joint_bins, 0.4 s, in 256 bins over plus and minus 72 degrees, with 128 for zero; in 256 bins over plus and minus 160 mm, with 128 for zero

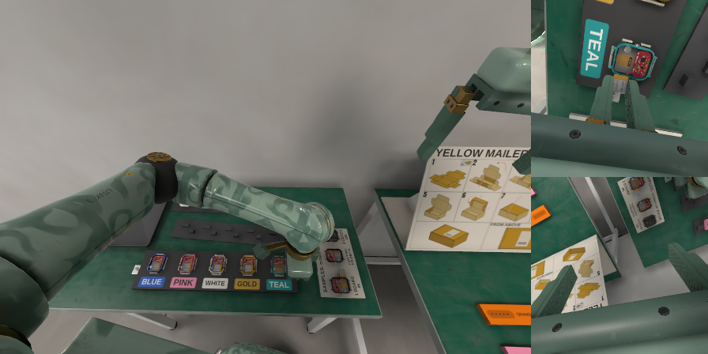R joints 129 48 -95 111 -107 124 -159, 410 -212 399, 0 0 -100, 0 100 0, 110. L joints 74 10 -100 103 98 -104 50, 343 -4 42, -2 6 -100, 98 20 0, 16. Torso joints 328. Base. Camera 147 17 583, 66 15 -74, 22 -98 0

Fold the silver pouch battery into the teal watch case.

128 128 128 128 128 128 128 255 113 151 140 148 96 152 112 30 129 128 128 128
